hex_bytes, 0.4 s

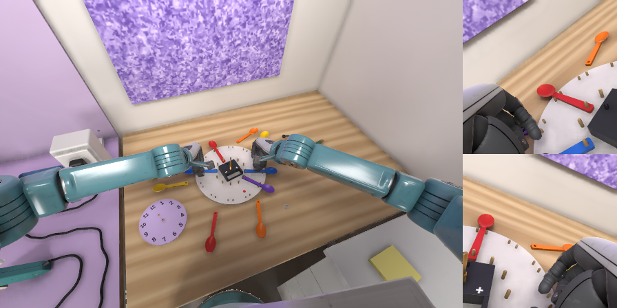R 75 545 407, -31 95 0, -8 -2 100, 10, tips 18 29 106, 18 65 108, 6 44 74. L -97 544 387, 22 97 5, 11 2 -99, 10, tips 17 -29 107, 18 -65 108, 6 -43 74. Base. Head -9 51. Camera 579, 0 78 63, 100 0 0

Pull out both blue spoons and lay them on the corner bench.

82474594379780E8FEE428008008008008008008008008008C782E97A7E37FF871E4F800800800800800800800800800800800800800800
